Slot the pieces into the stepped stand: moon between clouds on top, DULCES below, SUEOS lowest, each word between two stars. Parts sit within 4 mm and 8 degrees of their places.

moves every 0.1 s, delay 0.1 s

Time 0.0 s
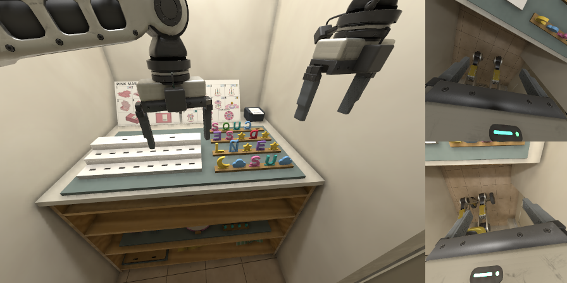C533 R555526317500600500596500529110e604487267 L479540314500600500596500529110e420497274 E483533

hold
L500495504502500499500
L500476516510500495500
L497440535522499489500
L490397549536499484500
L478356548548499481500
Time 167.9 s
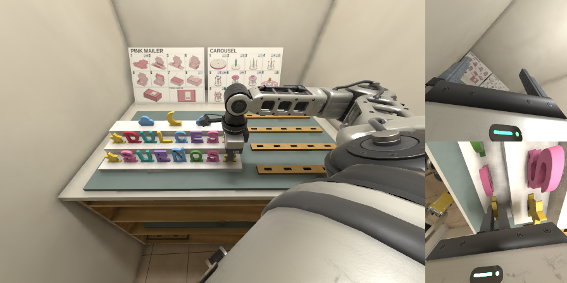C544 R511592327500600500500500600028e583538322 L416414300491514599581444515110e406469214 E462544

hold
R500494500e500495501
R500484500
R505472501
R515461502
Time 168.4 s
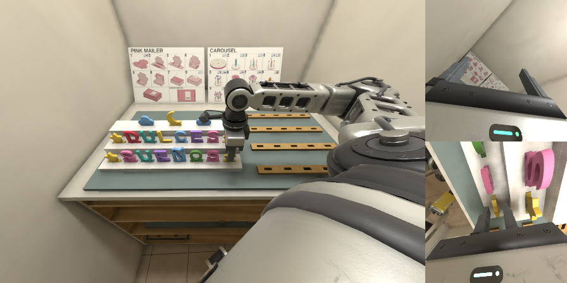C544 R512585327500600500500500600028e584535322 L416413300491514599581444515110e407469214 E462544

R527459503
R539466504
R544474504
R543479504
R534484503
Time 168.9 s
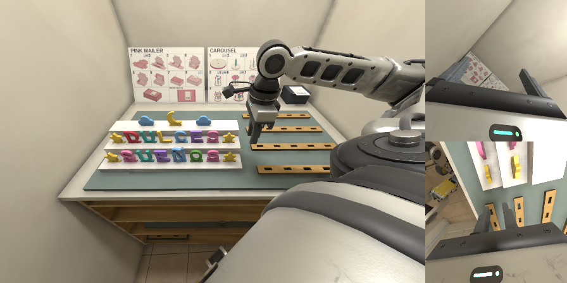C544 R531568329500600500500500600028e600521306 L416413300492514599581444515110e407469215 E462544

R523490503
R513495502
hold
R501500500
hold
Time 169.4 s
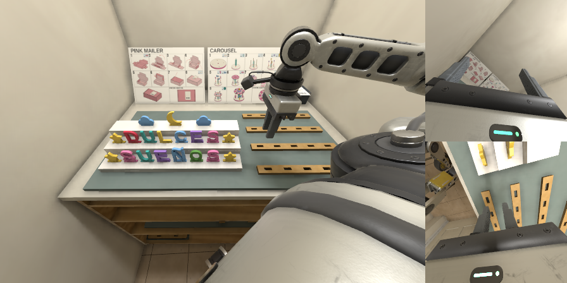C544 R538565330500600500500500600028e603517299 L416413300491514599581444515110e407469215 E462544

hold
hold
hold
hold
hold
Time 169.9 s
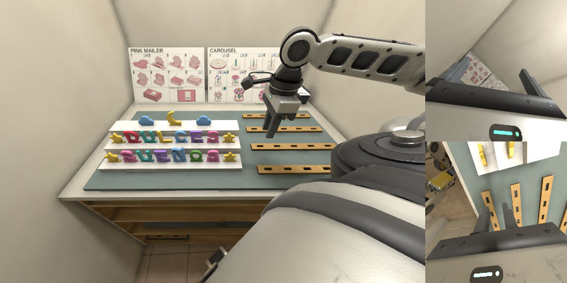C544 R538565330500600500500500600028e603517299 L416413300491514599581444515110e407469215 E462544

hold
hold
hold
hold
hold
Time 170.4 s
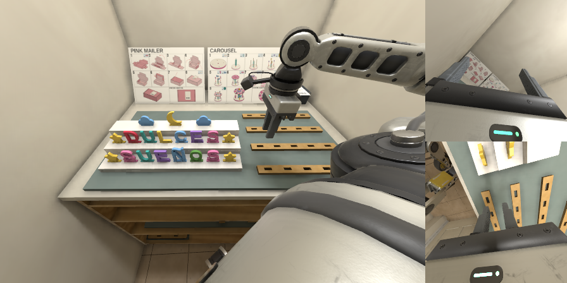C544 R538565330500600500500500600028e603517299 L416413300491514599581444515110e407469215 E462544

done
